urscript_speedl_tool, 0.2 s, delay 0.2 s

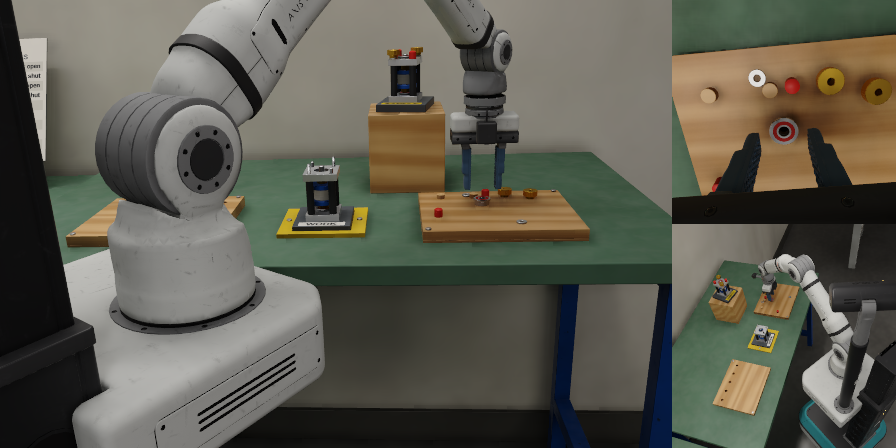R 244 321 1124, 0 100 0, 100 0 -8, 42. Base. Camera 383, -1 33 95, 100 4 0

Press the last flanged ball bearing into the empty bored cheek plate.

speedl(in_tool([0.001, 0.002, 0.028, 0.00, 0.00, 0.00]), a=5)
rq_move(158)
set_base([0.000, 0.000, 0.00])
